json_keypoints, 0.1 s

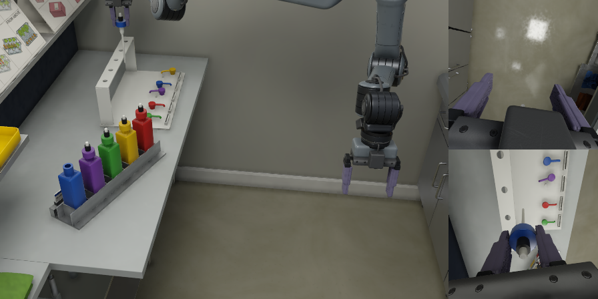R -125 -749 370, 0 -1 -100, -54 84 -1, 39. L 343 352 359, 16 7 -99, 42 -91 0, 94. Base. Camera 1348 508 1183, -70 -38 -60, -48 87 1
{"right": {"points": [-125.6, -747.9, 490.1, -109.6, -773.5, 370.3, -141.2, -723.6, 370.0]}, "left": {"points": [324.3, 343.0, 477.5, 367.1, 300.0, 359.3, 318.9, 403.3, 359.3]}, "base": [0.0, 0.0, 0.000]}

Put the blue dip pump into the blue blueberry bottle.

{"right": {"points": [-118.7, -744.7, 490.2, -104.9, -766.0, 370.3, -132.1, -724.7, 370.0]}}
